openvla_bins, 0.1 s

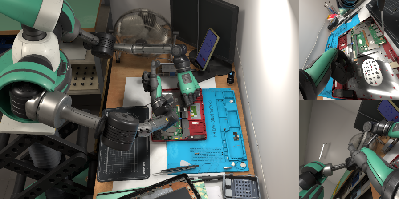R -53 -99 1633, -87 -48 14, 47 -70 54, 0, tips 54 100 77, 23 46 56, 6 44 53, -13 42 46, -29 41 44. L 145 17 1787, 7 74 67, -29 -63 72, 1, tips 18 -35 107, 18 -59 108, 6 -43 74, -10 -40 66, -22 -39 60. Base. Camera 1246, -6 -73 -68

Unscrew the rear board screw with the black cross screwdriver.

128 130 126 127 119 118 0 128 128 128 128 128 128 128 128 128 128 128 128 128 128 128 128 128 128 128 128 128 3 128 128 128 128 128 128 128 128 128 128 128 128 128 128 128 128 128 128
